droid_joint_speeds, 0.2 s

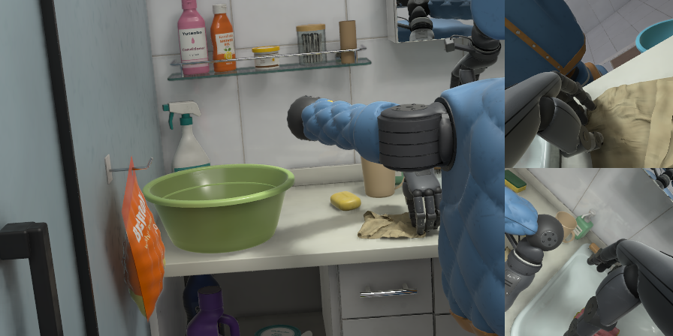R joints 120 14 -80 111 -103 101 -86, 463 9 255, 0 0 -100, 100 0 0, 96, tips 17 -13 122, 29 106 124, 6 107 125, -18 107 121. L joints 100 26 -104 89 124 -92 -117, 440 132 18, 0 0 -100, 100 5 0, 28, tips 17 -26 124, 26 -78 125, 6 -63 125, -14 -63 121. Torso joints 266. Camera -1225 650 567, 97 -10 -22, -12 -99 -8

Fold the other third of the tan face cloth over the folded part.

[0.00, 0.00, 0.00, 0.00, 0.00, 0.00, 0.00, 0.00, 0.000, 0.000, 0.000, 0.000, 0.000, 0.000, 0.000, 0.000, 0.000, 0.000, 0.000, 0.000, 0.00, -0.02, 0.01, -0.06, 0.00, -0.03, -0.03, 0.78, 0.000, -0.012, 0.000, 0.001, -0.007, 0.001, 0.000, 0.015, 0.000, 0.001, 0.016, 0.000, 0.000]
